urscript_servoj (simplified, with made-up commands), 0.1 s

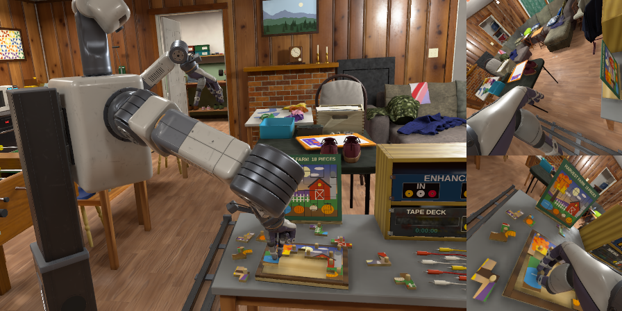R joints 39 75 -82 122 25 -31 45, 401 -257 64, 2 2 -100, 86 51 2, 3, tips 15 37 125, 24 55 125, 7 54 126, -10 42 59, -21 41 53. L joints 75 57 -44 110 66 -98 40, 550 296 446, 0 0 -100, -100 0 0, 96, tips 15 12 123, 21 -106 124, 4 -106 125, -13 -107 122, -28 -104 102. Torso joints 754. Base. Camera -242 -1014 611, 55 80 -25, 82 -57 -6
right: servoj([0.6837, 1.3009, -1.4384, 2.1239, 0.4344, -0.5346, 0.7904])
right: rq_move(246)
right: set_thumb([0.015, 0.037, 0.125])
right: set_index([0.024, 0.055, 0.125])
right: set_middle([0.007, 0.054, 0.126])
right: set_ring([-0.010, 0.042, 0.059])
right: set_little([-0.021, 0.041, 0.053])
left: servoj([1.3169, 0.9916, -0.7640, 1.9148, 1.1500, -1.7115, 0.7023])
left: rq_move(0)
left: set_thumb([0.015, 0.012, 0.123])
left: set_index([0.021, -0.106, 0.124])
left: set_middle([0.004, -0.106, 0.125])
left: set_ring([-0.013, -0.107, 0.122])
left: set_little([-0.028, -0.104, 0.102])
set_torso([0.754])
set_base([0.000, 0.000, 0.0000])

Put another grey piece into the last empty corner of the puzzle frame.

right: servoj([0.6652, 1.2847, -1.4408, 2.1001, 0.4109, -0.5172, 0.7912])
right: rq_move(254)
right: set_thumb([0.014, 0.043, 0.123])
right: set_index([0.023, 0.052, 0.124])
right: set_middle([0.007, 0.051, 0.125])
right: set_ring([-0.010, 0.042, 0.058])
right: set_little([-0.022, 0.041, 0.053])
set_base([0.000, 0.000, -0.0001])
